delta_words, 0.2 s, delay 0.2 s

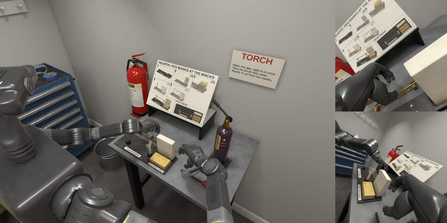R 58 716 576, -29 88 37, -25 -44 86, 47, tips 15 16 125, 23 78 126, 6 78 126, -10 41 66, -21 39 59. L -94 796 827, 16 96 21, -56 26 -78, 28, tips 15 -25 124, 24 -68 126, 6 -69 125, -10 -40 66, -22 -39 59. Base. Camera 867, -1 61 79, 100 2 0

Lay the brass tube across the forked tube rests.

R right 0 close 1t500500500m500500500r500500500l500500500 L right 2 down 49 away 6 tipaway 0 close 11t501491498i499506499m500504499r500500498l501500499 B500500500
